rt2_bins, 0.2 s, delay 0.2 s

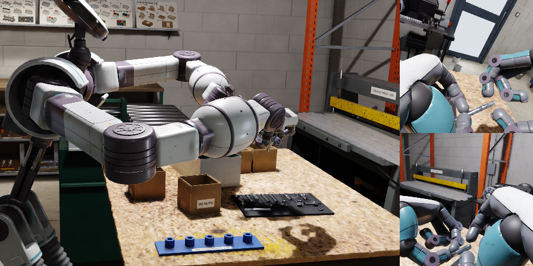R 741 -95 244, -4 61 -79, 78 52 36, 6, tips 24 39 133, 26 77 135, 8 54 93. L 730 -69 214, 24 -76 -60, -95 -32 2, 0, tips 25 -47 133, 28 -68 135, 9 -56 79. Base. Camera 481 -1726 615, 1 98 -21, 100 0 4

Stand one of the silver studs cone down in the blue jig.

0 128 128 128 128 128 128 244 128 129 128 128 128 128 128 128 128 128 128 128 128 128 128 255 128 128 128 128 128 128 128 128 128 128 128 128
